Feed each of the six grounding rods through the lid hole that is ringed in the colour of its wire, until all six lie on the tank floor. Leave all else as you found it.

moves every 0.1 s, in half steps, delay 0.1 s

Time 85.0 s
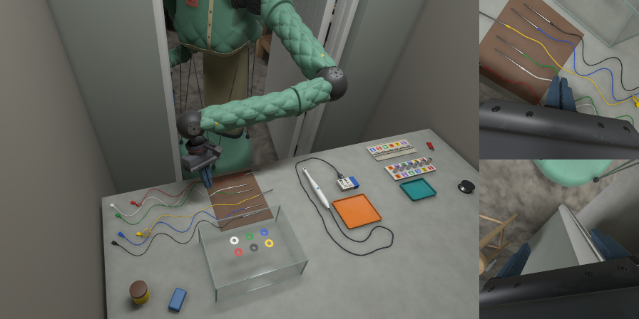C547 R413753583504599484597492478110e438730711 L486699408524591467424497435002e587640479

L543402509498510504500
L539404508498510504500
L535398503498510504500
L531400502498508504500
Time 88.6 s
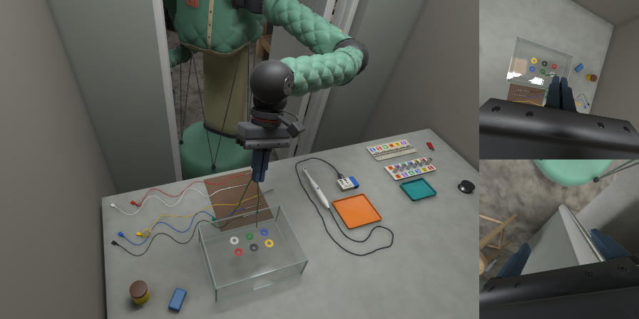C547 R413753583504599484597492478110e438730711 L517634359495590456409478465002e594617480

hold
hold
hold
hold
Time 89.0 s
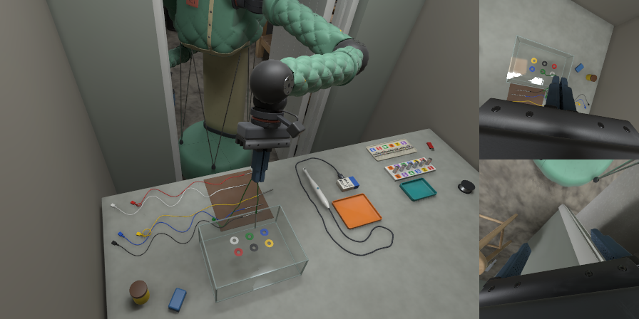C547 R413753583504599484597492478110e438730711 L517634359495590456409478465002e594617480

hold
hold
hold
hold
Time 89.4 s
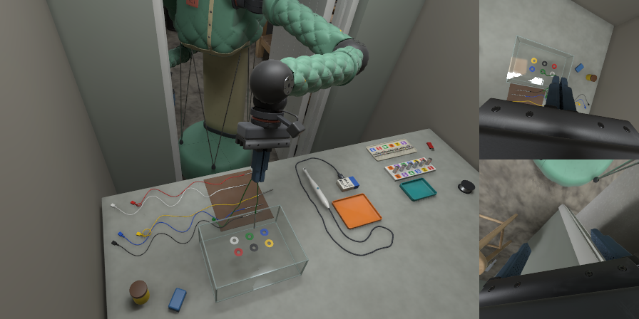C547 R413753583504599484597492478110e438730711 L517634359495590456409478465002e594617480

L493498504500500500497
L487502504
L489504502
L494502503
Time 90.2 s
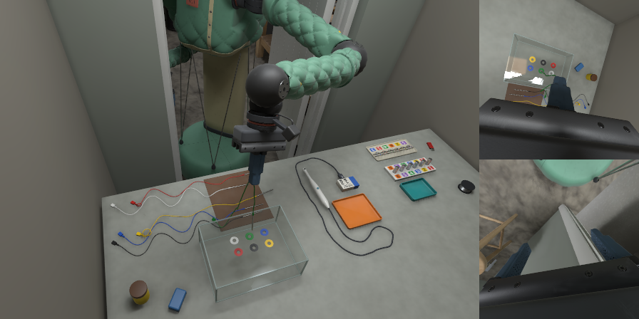C547 R413753583504599484597492478110e438730711 L515636359495590456409478465000e593618479

L504502504
L507502505
hold
hold
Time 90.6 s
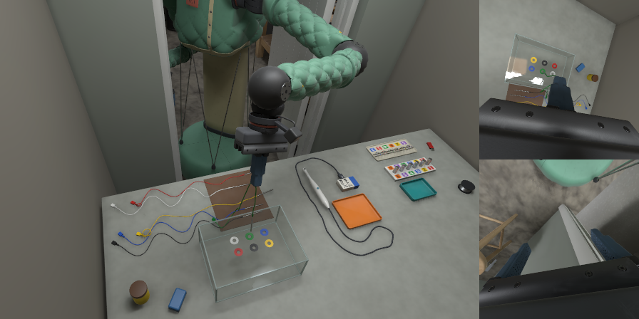C547 R413753583504599484597492478110e438730711 L516637359495590456409478465000e594618480

hold
hold
hold
L500498500
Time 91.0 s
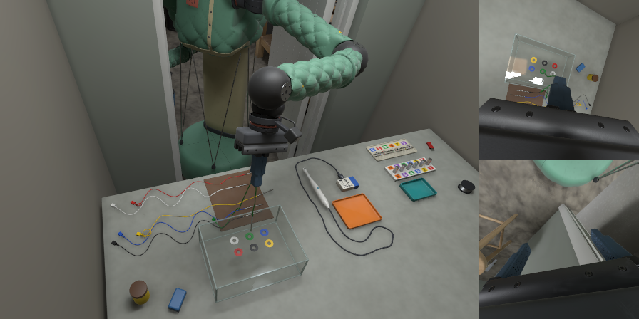C547 R413753583504599484597492478110e438730711 L516637359495590456409478465000e594618480

L502502496
L500504497e496496498
L499508501e496502498
L500512506e499512501
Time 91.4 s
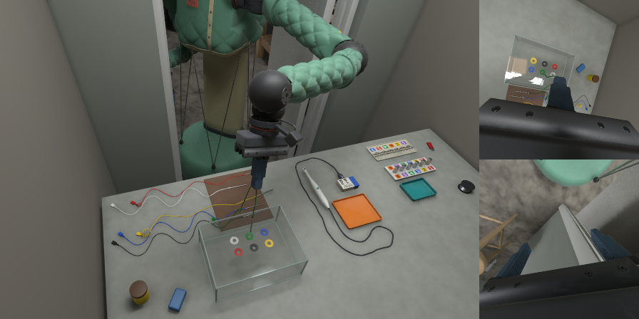C547 R413753583504599484597492478110e438730711 L517639358495590456409478465000e594618480

Re499500493 L497522508e501512501
L498534507
L501538507
L519526515
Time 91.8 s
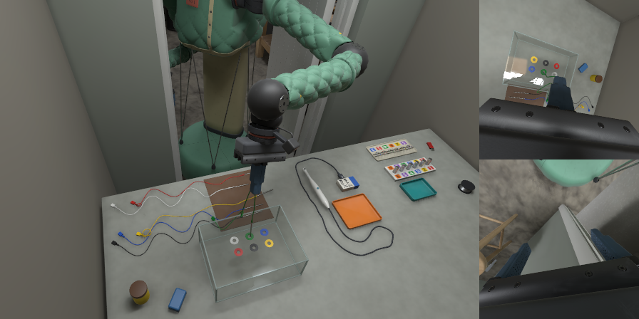C547 R413753583504599484597492478110e438730711 L516646359495590456409478465000e595620481

L538516530
L553516549
L552526566
L549546566
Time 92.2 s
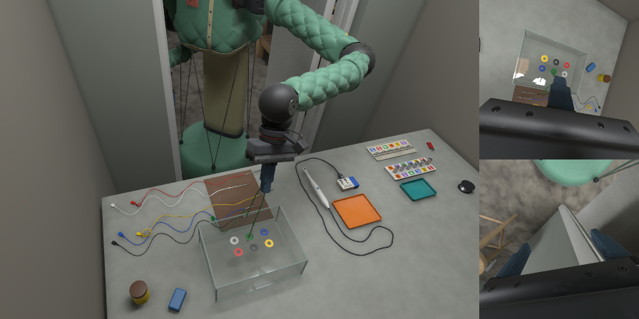C547 R413753583504599484597492478110e438730711 L525651367495590456409478465000e604622486

L534574550
L493622495e496534501
L457658450
L455612449502500496500
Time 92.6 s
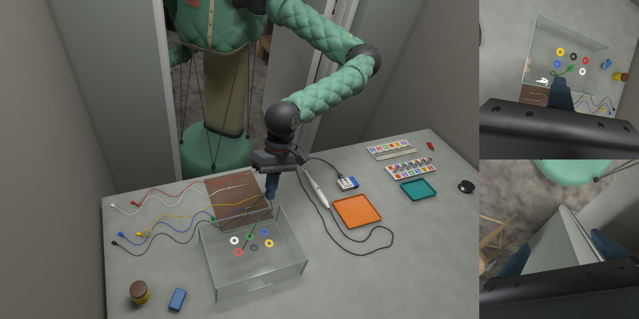C547 R413753584504599484597492478110e438730711 L527672371494590456409477465000e612627493

L477550472500496492500
L491506490499494490500
L488504492499496490500
L484510488501496489500
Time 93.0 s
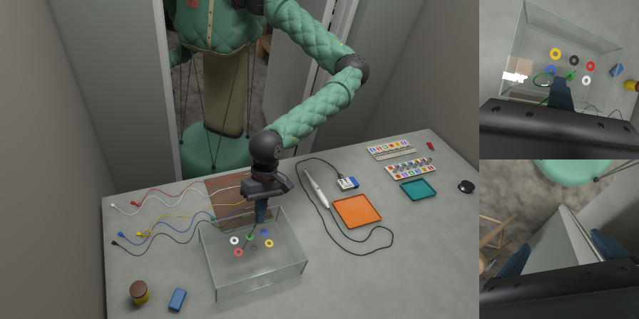C547 R413753583504599484597492478110e438730711 L523685364502590457409484462000e601633486

L485516486501496489500
L487518485502496490500
L489516488502496490500
L491512490501494489500
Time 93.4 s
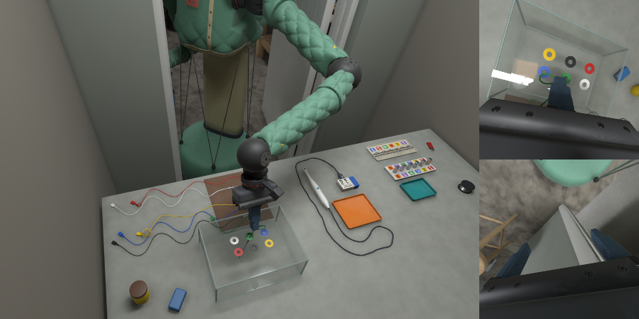C547 R413753583504599484597492478110e438730711 L520689361509591458409491460000e596634482

L489508491501494489500
L489506491501496489500
L489502491502496490500
L495498494
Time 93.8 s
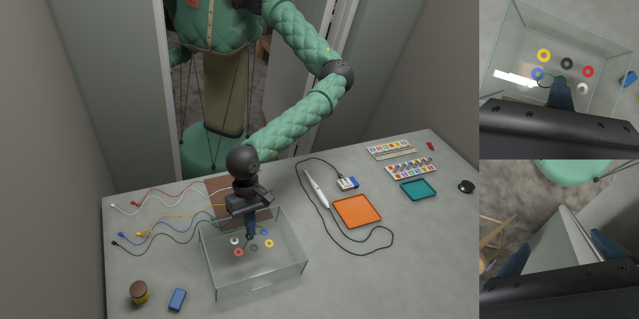C547 R413753583504599484597492478110e438730711 L518691358518590460410498457000e589635479

hold
L500496503499500499500
hold
hold
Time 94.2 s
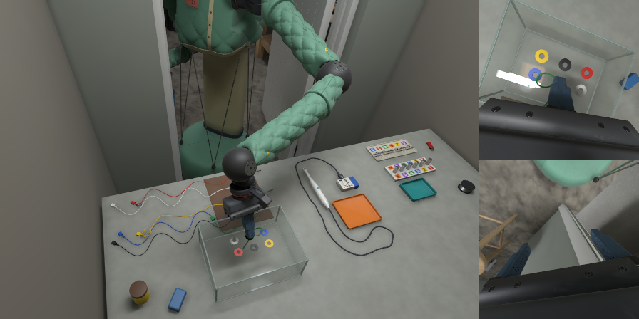C547 R413753583504599484597492478110e438730711 L518692358520590460410500456000e586635478

L497476503498502504500
L498454504498504507500
L500438506498504510500
L497432506498504510500
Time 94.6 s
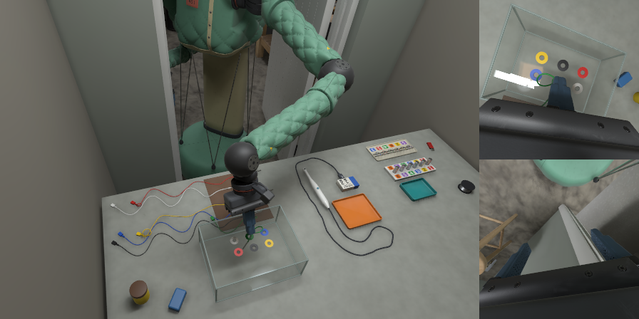C547 R413753583504599484597492478110e438730711 L518686358516590459410497457000e588634478

L498432504498504510500e508478500
L498434504498504510500
L498440504500504508500
L498448504500504508500
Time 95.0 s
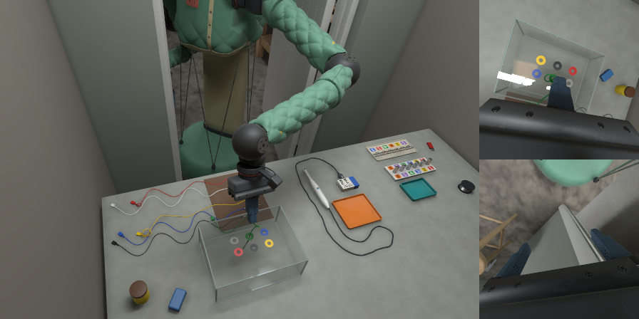C547 R413753583504599484597492478110e438730711 L517672358508590458409489460000e592629479

L498454504498502507500
L500450503498502507500
L499450501498504507500
L499452501500504506500
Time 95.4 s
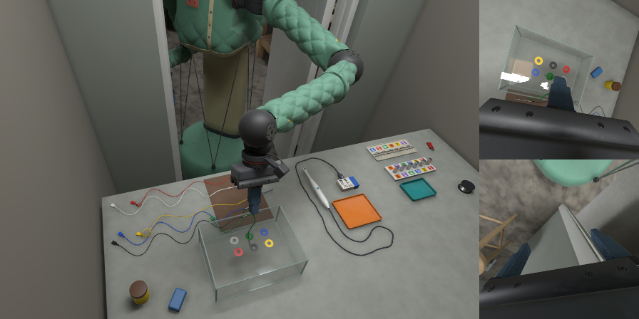C547 R413753583504599484597492478110e438730711 L517662358502590457409484462000e594626480

L497452503498504507500
L498454504498502507500
L500458503500502506500
L498460504500502506500
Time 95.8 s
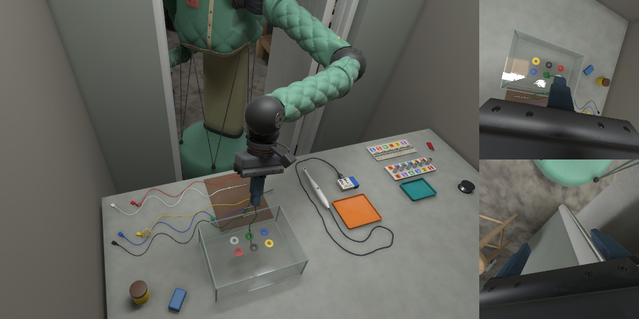C547 R413753583504599484597492478110e438730711 L517653358497590456409479464000e595624481

L498474504
L500488503e494496497
Le494496497
hold
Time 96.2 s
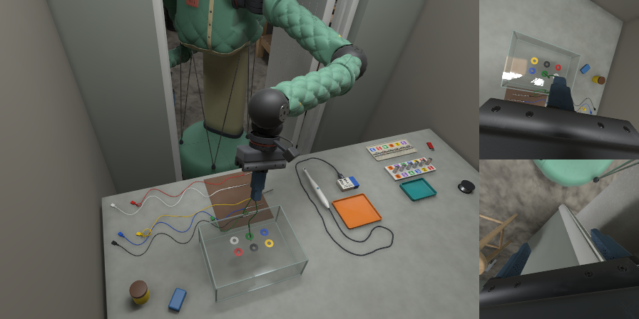C547 R413753583504599484597492478110e438730711 L517650358495590456409478465000e596622481

hold
hold
hold
hold
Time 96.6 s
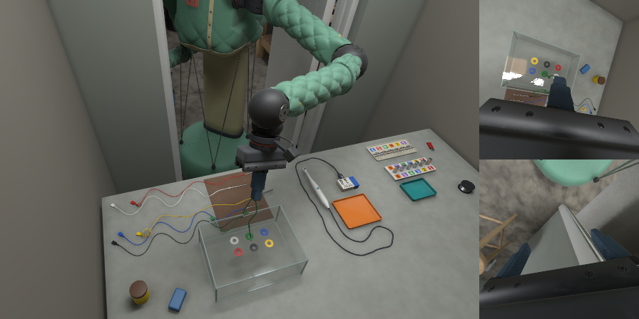C547 R413753583504599484597492478110e438730711 L517650358495590456409478465000e596622481

L480506502
L457516501
L436522504
L429526508
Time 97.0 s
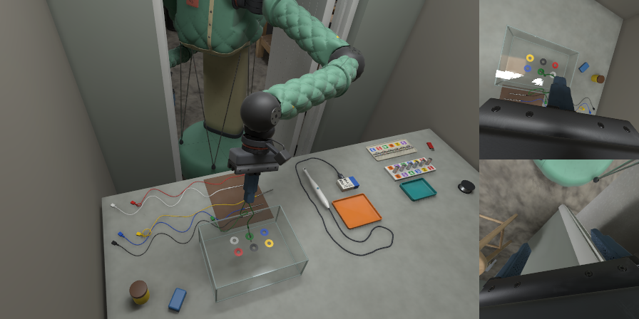C547 R413753583504599484597492478110e438730711 L511652358495590456409478465000e593623479

L434538511
L451562509
L506620503e501548507
L560658497e527556521
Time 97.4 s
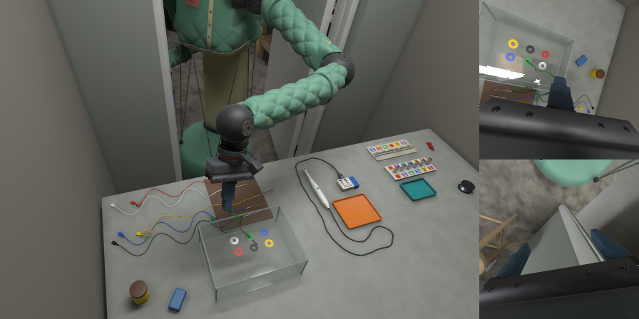C547 R413753583504599484597492478110e438730711 L500665359495590456409478465000e586627477

L564614496500498497500e525536518
L531544499500498492500e500512503
L513508502501496489500
L511504503501496489500
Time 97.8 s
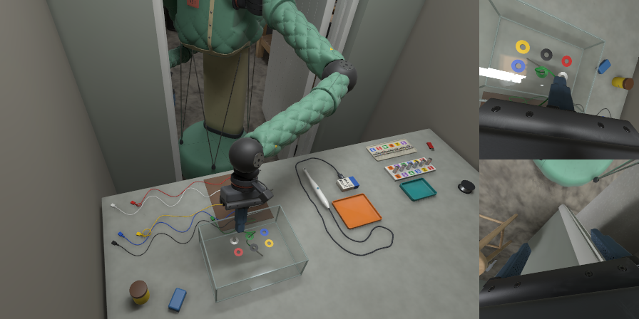C547 R414753583504599484597492478110e438730711 L510685358499590457409481464000e591634480

L515510502502496490500
L517512501502494490500
L517512501502494490500
L514510501502496490500
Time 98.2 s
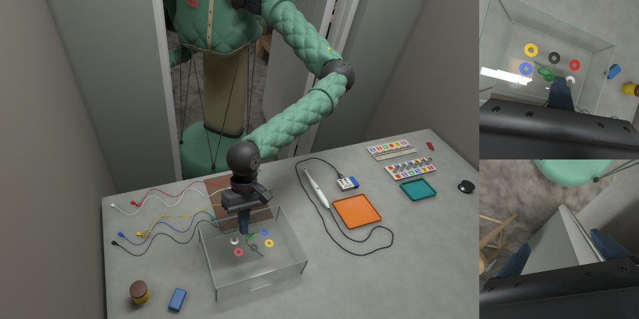C547 R413753583504599484597492478110e438730711 L513688358507590458409489460000e589634479

L513508502501496489500
L510506502501496489500
L510504502502496490500
L510500502502496490500
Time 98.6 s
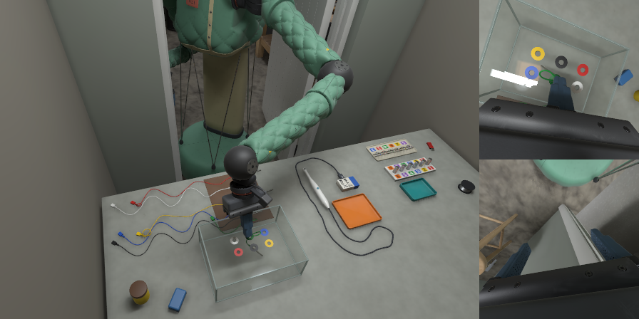C547 R413753583504599484597492478110e438730711 L517691358516590460410497457000e587635478

L507496502
L503494503500498497500
hold
hold
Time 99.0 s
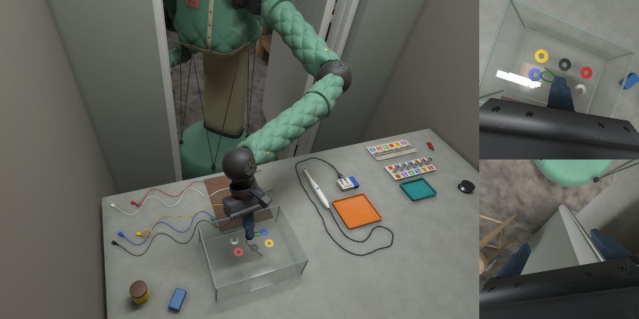C547 R413753583504599484597492478110e438730711 L518691357520590461410500456000e586634477

hold
L480496499
L463496495
L455496492
L456494493
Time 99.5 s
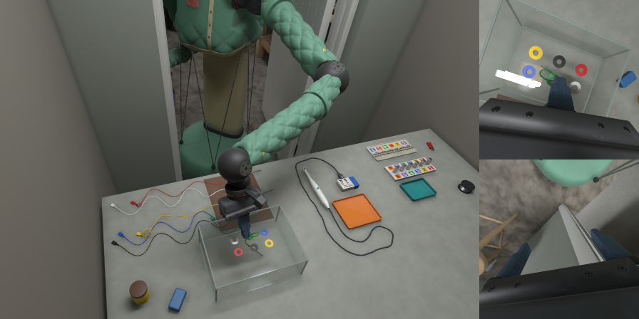C547 R413753583504599484597492478110e438730711 L514691357519590461410500456000e583635476

L458494495
L461494495
L476496497
hold
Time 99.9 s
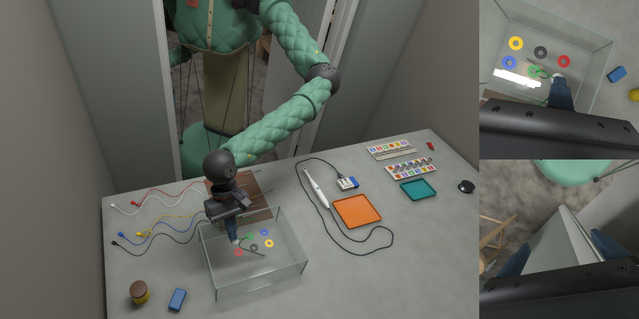C547 R413753583504599484597492478110e438730711 L505691355520590461410500456000e575635473

hold
hold
hold
hold
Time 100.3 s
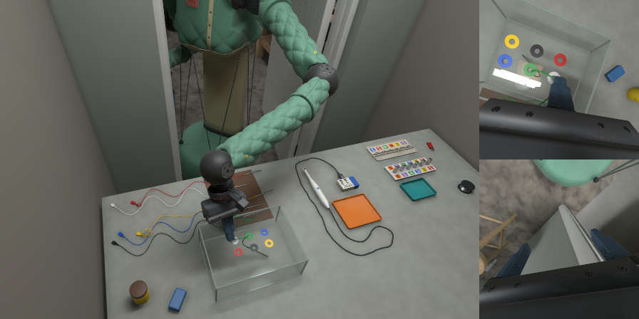C547 R413753583504599484597492478110e438730711 L504691354520590461410500456000e575635473

hold
hold
hold
hold
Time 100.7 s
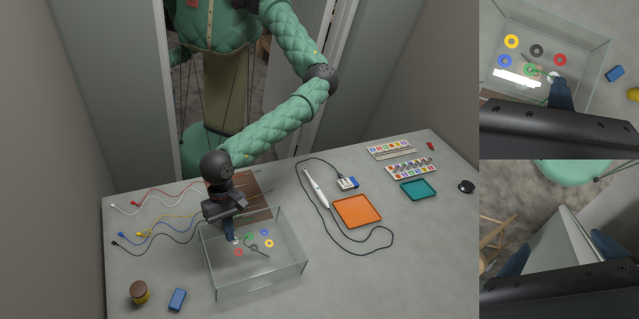C547 R413753583504599484597492478110e438730711 L504691354520590460410500456000e574635473

hold
hold
hold
hold
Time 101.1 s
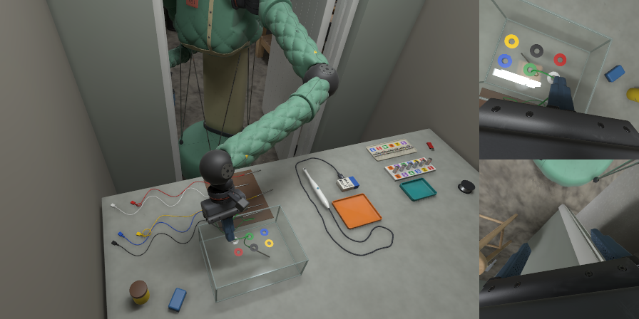C547 R413753583504599484597492478110e438730711 L504691354520590460410500456000e574635473

hold
hold
hold
hold
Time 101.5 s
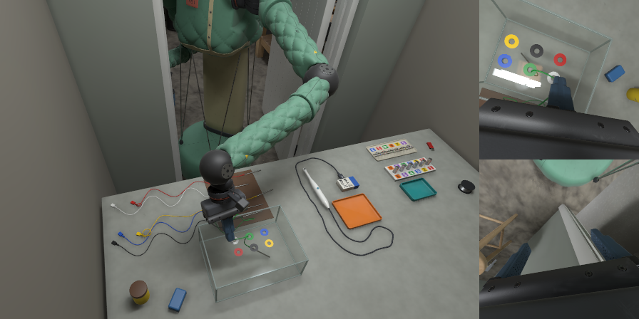C547 R413753583504599484597492478110e438730711 L504691354520590460410500456000e574635473

L508494506
L518496508
L522496507
L522496507
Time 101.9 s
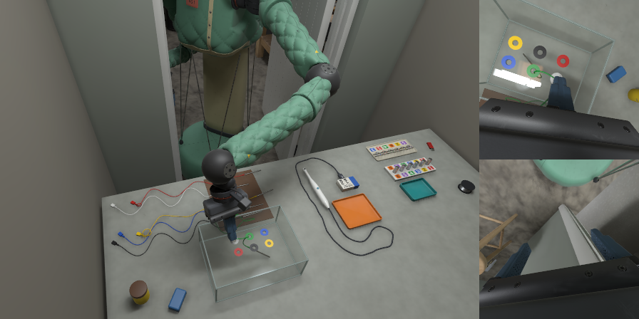C547 R413753583504599484597492478110e438730711 L506691355520590460410500456000e577635473

L522496507
L522496507
L519494507
L521494508
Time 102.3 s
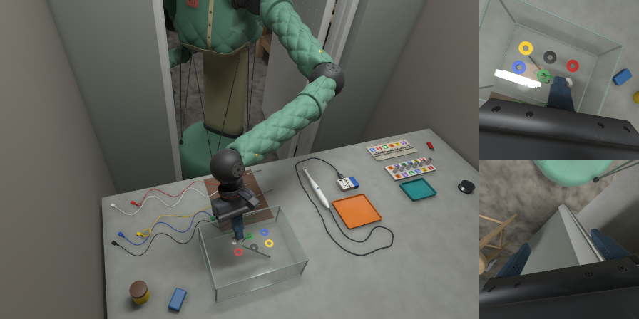C547 R413753583504599484597492478110e438730711 L511692356520590460410500456000e580635475

L522496507
L521496505
L511496506
hold
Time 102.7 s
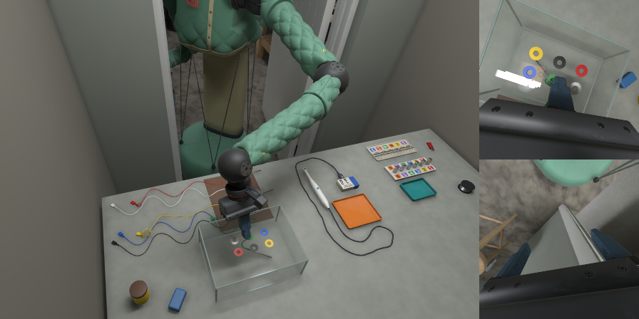C547 R413753583504599484597492478110e438730711 L516691357520590460410500456000e585635477

hold
hold
hold
hold
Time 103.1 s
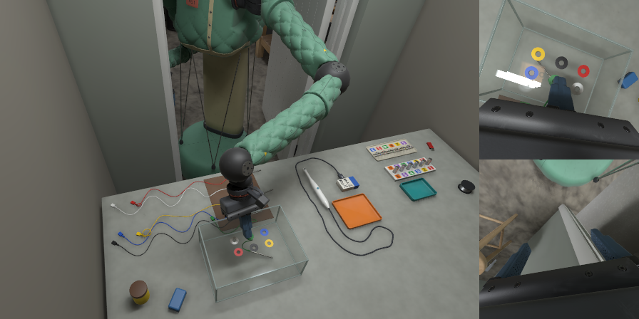C547 R413753583504599484597492478110e438730711 L516692357520590461410500456000e585635477

hold
hold
hold
hold
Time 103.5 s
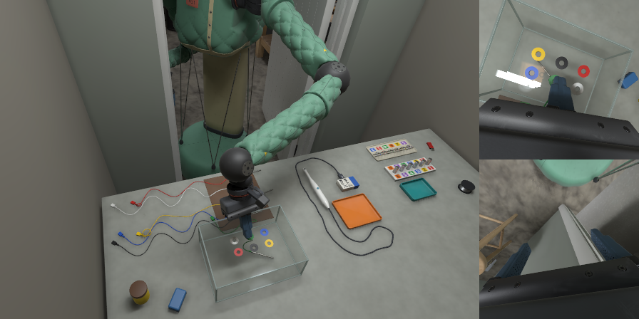C547 R413753583504599484597492478110e438730711 L516691357520590461410500456000e585635477

hold
hold
hold
hold
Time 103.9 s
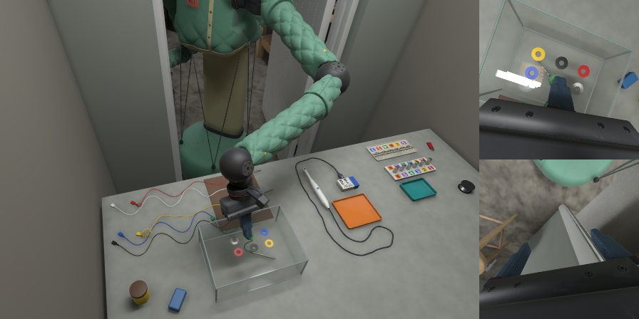C547 R413753583504599484597492478110e438730711 L516691357520590461410500456000e585635477

hold
L500496503500500500510
L500496503500500500509
hold
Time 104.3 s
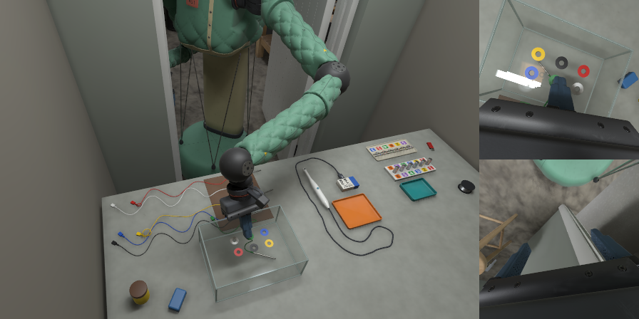C547 R413753583504599484597492478110e438730711 L516692357520590461410500456000e585635477

hold
L499494501500500500504
L497488506
L495480510
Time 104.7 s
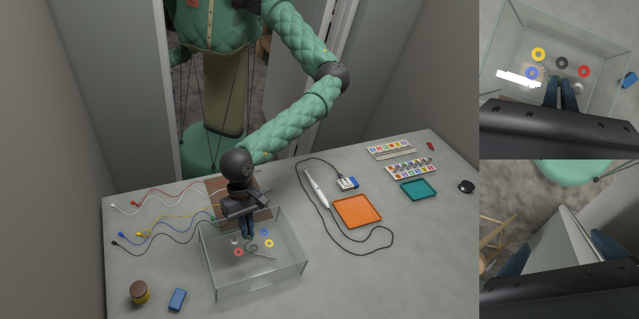C547 R413753583504599484597492478110e438730711 L516691357519590461410500456011e585635477

L495476512
L497476511e499490499
L497482508
L497488506
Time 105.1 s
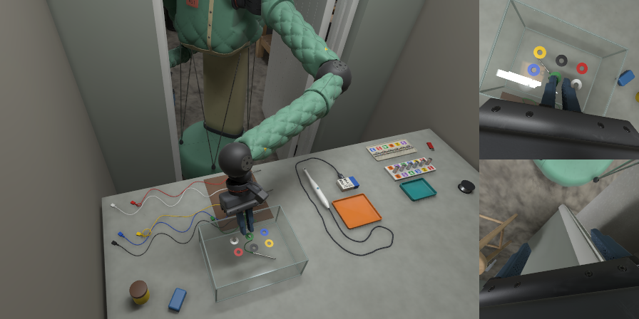C547 R413753583504599484597492478110e438730711 L515688359520590461410500456012e586633477

hold
hold
L494478511500498500500
L485460525500494500500
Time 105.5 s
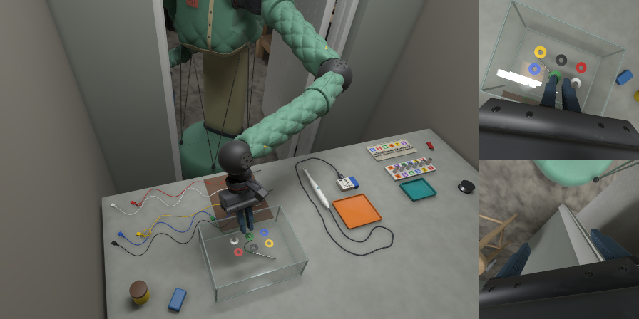C547 R413753583504599484597492478110e438730711 L515687359519590461410500456012e586633477

L464454543500488500500
L439462561500484500500
L424478568500484500500
L418492571501484501500e467506487
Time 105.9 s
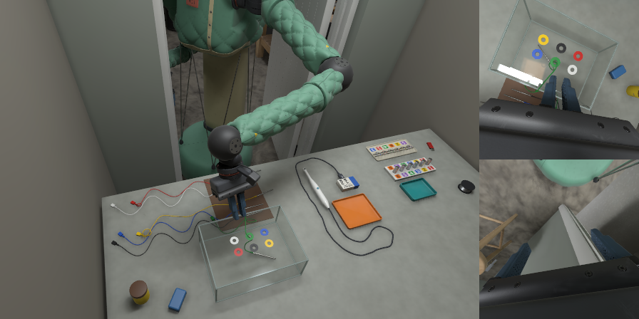C547 R413753583504599484597492478110e438730711 L508680367522590462414500449012e585631476

L419510568501484501500e460512485
L420524567503484500500e454518485
L426544564503484500500
L436550555501484501500
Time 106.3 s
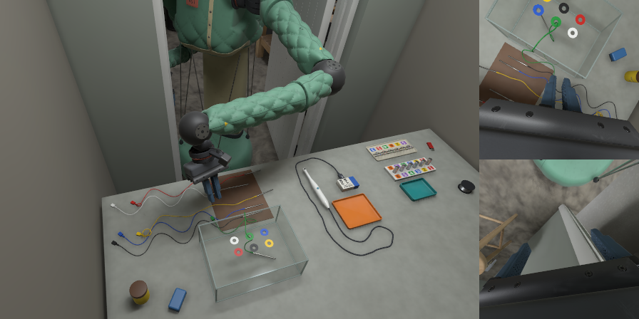C547 R413753583504599484597492478110e438730711 L490682382526590466421500439012e578633474

L454546541501488501500
L469532528500492500500
L485516516
hold
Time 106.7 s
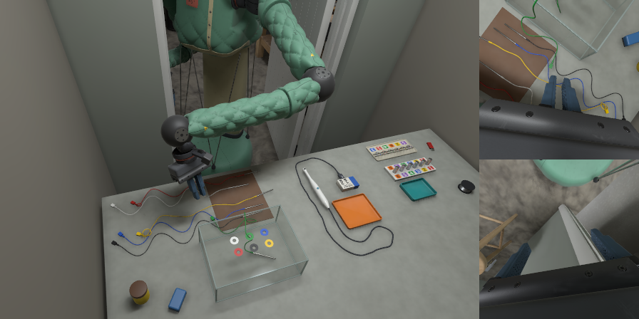C547 R413753583504599484597492478110e438730711 L479692390529591469427499432012e571640472

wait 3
L499496501
hold
hold
L504516496500492500500
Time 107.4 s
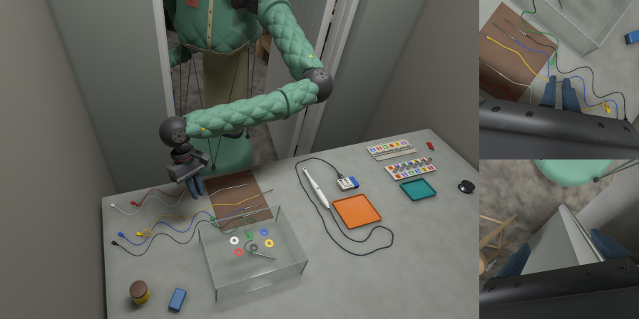C547 R413753583504599484597492478110e438730711 L479693391528591469427499432012e571640472

L512540489500486500500
L519566483500480500500
L524578479500474500500
L519570483499478499500
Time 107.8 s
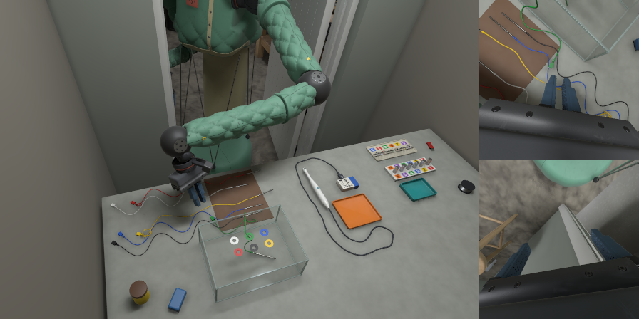C547 R413753583504599484597492478110e438730711 L481701388531591472434500425012e569643473

L511546488499486499500
L507528496
L506518497
L503516500
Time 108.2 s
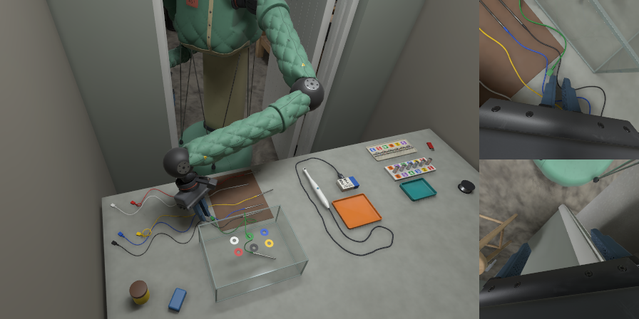C547 R413753583504599484597492478110e438730711 L485713385535591476443500418012e566649473

L503516500
L501510501
hold
hold
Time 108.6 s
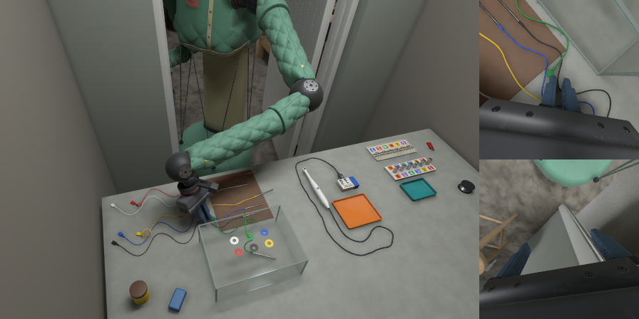C547 R413753583504599484597492478110e438730711 L485717384535591476443500418012e566650473

L499496501500500500497
Le492496497
hold
L500496503
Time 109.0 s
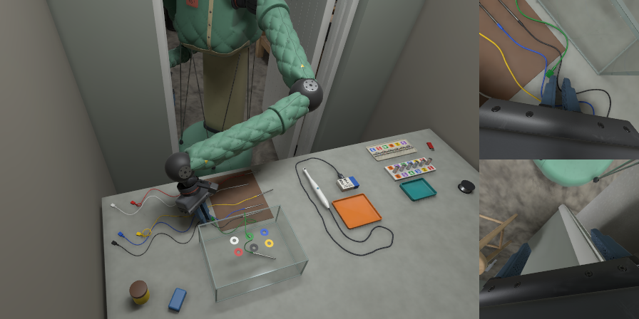C547 R413753583504599484597492478110e438730711 L485717384535591476443500418009e566650473

hold
L500496503500500500497
hold
hold
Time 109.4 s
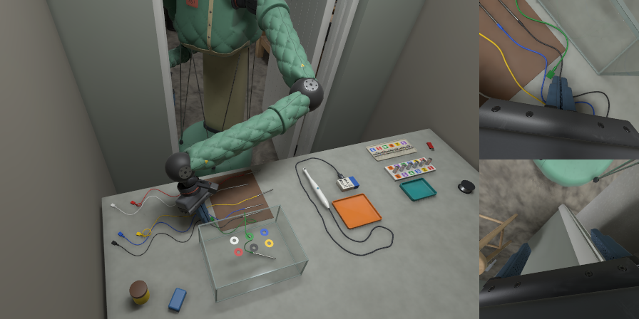C547 R413753583504599484597492478110e438730711 L485717384535591476443500418002e566650473

hold
hold
L500496503500500500496
hold
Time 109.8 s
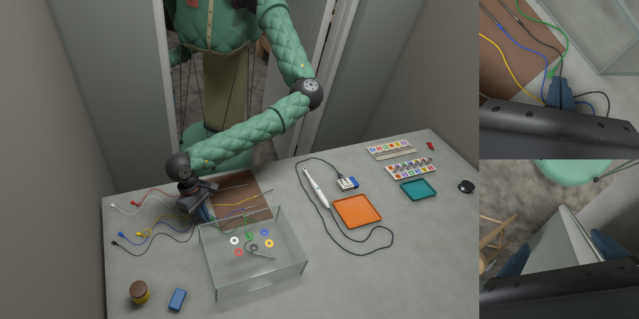C547 R413753583504599484597492478110e438730711 L485717384535591476443500418002e566650473

hold
hold
L499496501500500500509
hold
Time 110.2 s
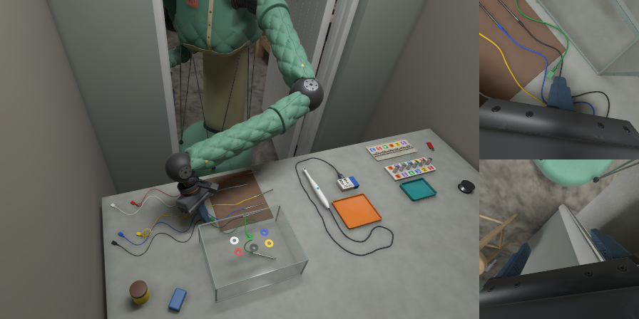C547 R413753583504599484597492478110e438730711 L485717384535591476443500418000e566650473

hold
hold
hold
hold
